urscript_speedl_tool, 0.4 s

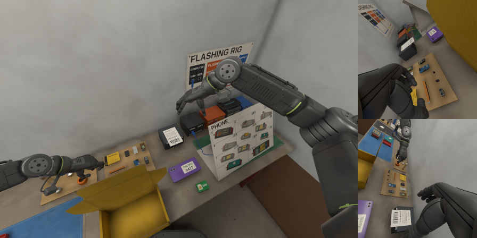R 49 359 376, 0 100 0, -99 0 15, 81, tips 13 -10 103, 18 89 104, 3 90 105, -11 90 102, -24 88 86. L -351 566 226, 1 100 0, -77 0 -64, 16, tips 14 -19 91, 14 -60 92, 6 -36 62, -8 -34 56, -18 -33 50. Base. Camera 1455, 0 72 69, 100 0 0

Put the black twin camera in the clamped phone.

speedl(in_tool([0.000, 0.000, 0.000, 0.00, 0.00, 0.00]), a=5) # right
rq_move(0) # right
set_thumb([0.000, 0.000, 0.000]) # right
set_index([0.000, 0.000, 0.000]) # right
set_middle([0.000, 0.000, 0.000]) # right
set_ring([0.000, 0.000, 0.000]) # right
set_little([0.000, 0.000, 0.000]) # right
speedl(in_tool([0.025, -0.041, 0.169, 0.00, 0.01, 0.32]), a=5) # left
rq_move(202) # left
set_thumb([0.000, 0.000, 0.000]) # left
set_index([0.000, 0.000, 0.000]) # left
set_middle([0.000, 0.000, 0.000]) # left
set_ring([0.000, 0.000, 0.000]) # left
set_little([0.000, 0.000, 0.000]) # left
set_base([0.000, 0.000, 0.000])
